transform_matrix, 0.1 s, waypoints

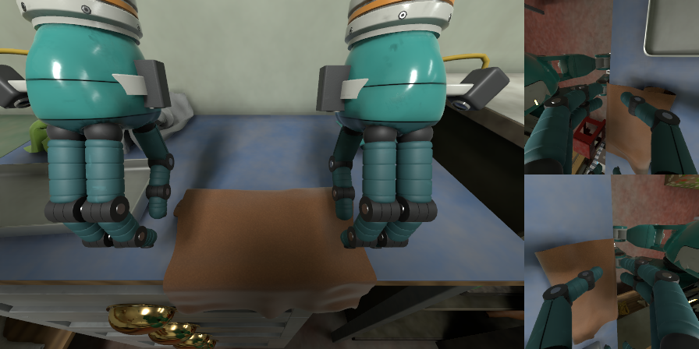R 297 -90 892, -37 -1 -93, -93 0 37, 24, tips 0 -21 145, 12 20 146, -12 20 147. L 296 114 895, -35 0 -94, 94 1 -35, 25, tips 0 22 146, 12 -20 146, -12 -20 146. Base. Head 0 43. Camera 191 0 1049, 73 0 -68, 0 -100 0
right matrix: 0.006 -0.929 -0.371 0.297 -1.000 -0.003 -0.007 -0.090 0.005 0.371 -0.929 0.892; gripper: 0.024; thumb: 0.000 -0.021 0.145; index: 0.012 0.020 0.146; middle: -0.012 0.020 0.147
left matrix: -0.006 0.936 -0.352 0.296 1.000 0.005 -0.003 0.114 -0.001 -0.352 -0.936 0.895; gripper: 0.025; thumb: 0.000 0.022 0.146; index: 0.012 -0.020 0.146; middle: -0.012 -0.020 0.146
base: 0.000 0.000 0.000
head: 0.003 0.749

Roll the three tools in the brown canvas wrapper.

right matrix: 0.004 -0.968 -0.249 0.317 -1.000 -0.003 -0.006 -0.076 0.005 0.249 -0.968 0.897; gripper: 0.026; thumb: 0.000 -0.021 0.146; index: 0.012 0.020 0.147
left matrix: -0.007 0.966 -0.260 0.315 1.000 0.006 -0.003 0.138 -0.002 -0.260 -0.966 0.899; thumb: 0.000 0.021 0.146; middle: -0.012 -0.021 0.147
base: -0.001 0.000 0.000
head: 0.016 0.734
